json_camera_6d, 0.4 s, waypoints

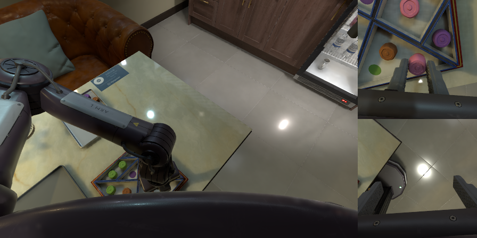R 427 -186 358, 0 51 86, 100 -2 1, 110. L -56 223 595, -1 51 86, 90 -37 23, 28. Base. Camera 696, 0 -52 -86
{"right": {"position": [0.427, -0.186, 0.358], "rotation": [-0.025, -0.859, 0.511, 1.000, -0.024, 0.010], "gripper": 0.110}, "left": {"position": [-0.056, 0.223, 0.595], "rotation": [-0.441, -0.772, 0.459, 0.898, -0.374, 0.232], "gripper": 0.028}, "base": [0.000, 0.000, 0.000]}

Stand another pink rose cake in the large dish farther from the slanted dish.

{"right": {"position": [0.425, -0.186, 0.358], "rotation": [-0.024, -0.856, 0.516, 1.000, -0.021, 0.011], "gripper": 0.110}, "left": {"position": [-0.048, 0.231, 0.594], "rotation": [-0.444, -0.769, 0.460, 0.896, -0.378, 0.233], "gripper": 0.028}, "base": [0.000, 0.000, 0.000]}
